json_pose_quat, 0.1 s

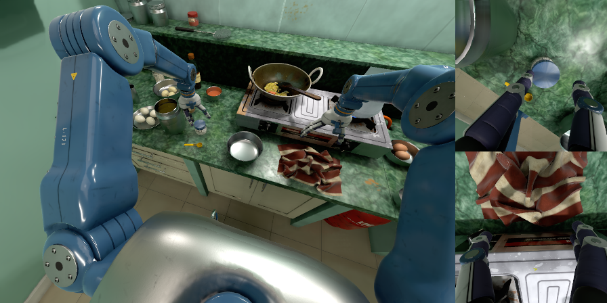R 659 -225 941, 0 0 -100, 0 100 0, 126, tips 0 -75 146, 12 74 147, -12 74 147. L 603 354 917, -3 4 -100, 64 -77 -5, 70, tips 0 79 144, 12 -3 154, -12 -13 156. Camera 145 22 1465, 51 18 -84, 32 -95 -1
{"right": {"position": [0.659, -0.225, 0.941], "rotation": [0.002, 0.000, -1.000, 0.000], "gripper": 0.126, "thumb": [0.000, -0.075, 0.146], "index": [0.012, 0.074, 0.147], "middle": [-0.012, 0.074, 0.147]}, "left": {"position": [0.603, 0.354, 0.917], "rotation": [0.024, -0.940, -0.341, 0.008], "gripper": 0.070, "thumb": [0.000, 0.079, 0.144], "index": [0.012, -0.003, 0.154], "middle": [-0.012, -0.013, 0.156]}}

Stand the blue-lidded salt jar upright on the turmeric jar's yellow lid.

{"right": {"rotation": [0.001, 0.000, -1.000, 0.000]}, "left": {"position": [0.602, 0.355, 0.903], "gripper": 0.075, "thumb": [0.000, 0.084, 0.141], "index": [0.012, -0.009, 0.155], "middle": [-0.012, -0.012, 0.156]}}
